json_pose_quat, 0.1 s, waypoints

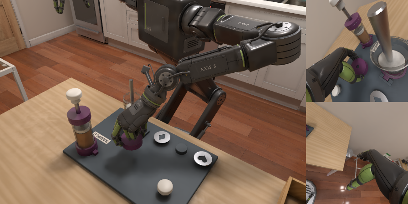R 356 -207 323, -1 0 -100, 100 0 -1, 96, tips 15 -12 123, 21 106 124, 4 106 125, -13 107 122, -28 104 102. L 447 330 79, 0 -1 -100, -98 20 -1, 56, tips 15 -13 124, 23 -83 125, 6 -85 125, -10 -41 57, -22 -41 51. Base. Camera 711 787 615, -48 -63 -61, -80 60 0
{"right": {"position": [0.356, -0.207, 0.323], "rotation": [0.003, -0.707, -0.707, 0.003], "gripper": 0.096, "thumb": [0.015, -0.012, 0.123], "index": [0.021, 0.106, 0.124], "middle": [0.004, 0.106, 0.125], "ring": [-0.013, 0.107, 0.122], "little": [-0.028, 0.104, 0.102]}, "left": {"position": [0.447, 0.330, 0.079], "rotation": [0.003, 0.632, -0.775, 0.007], "gripper": 0.056, "thumb": [0.015, -0.013, 0.124], "index": [0.023, -0.083, 0.125], "middle": [0.006, -0.085, 0.125], "ring": [-0.010, -0.041, 0.057], "little": [-0.022, -0.041, 0.051]}, "base": [0.000, 0.000, 0.000]}

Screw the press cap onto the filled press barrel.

{"right": {"position": [0.355, -0.206, 0.323], "rotation": [0.000, -0.707, -0.707, -0.001]}, "left": {"position": [0.401, 0.352, 0.149], "rotation": [0.002, 0.834, -0.552, 0.006], "gripper": 0.041, "thumb": [0.017, -0.042, 0.118], "index": [0.022, -0.070, 0.124], "middle": [0.006, -0.067, 0.121], "ring": [-0.010, -0.042, 0.056], "little": [-0.021, -0.040, 0.053]}, "base": [0.000, 0.000, -0.001]}
